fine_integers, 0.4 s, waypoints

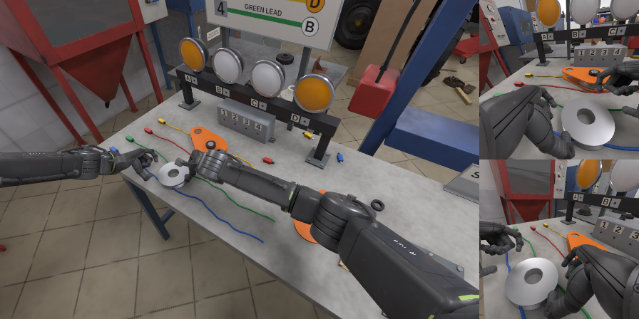R 576 167 903, 2 57 -82, 100 -3 0, 30, tips 13 10 91, 13 69 91, 5 37 62, -8 34 55, -18 33 51. L 579 268 903, -2 -57 -82, -100 3 0, 30, tips 13 -10 91, 13 -69 91, 6 -36 62, -8 -33 55, -18 -33 50. Base. Head 0 49. Camera 133 2 1459, 66 0 -75, 0 -100 0
57591,16673,90288,-19035,-18513,-5986,3028,1318,973,9075,1309,6860,9100,502,3663,6204,-840,3351,5506,-1794,3274,5055,57937,26812,90263,18390,-18970,5780,3012,1321,-977,9112,1303,-6866,9141,560,-3633,6208,-809,-3347,5549,-1828,-3250,4975,0,0,0,2,8486

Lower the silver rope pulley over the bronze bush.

57564,16934,86874,-19040,-18534,-6007,3028,1313,958,9066,1305,6872,9102,501,3662,6195,-844,3356,5485,-1770,3276,5072,57879,26312,86835,18401,-18962,5773,3062,1334,-982,9115,1304,-6880,9144,561,-3634,6218,-811,-3344,5550,-1815,-3243,4971,6,18,6,-5,8484
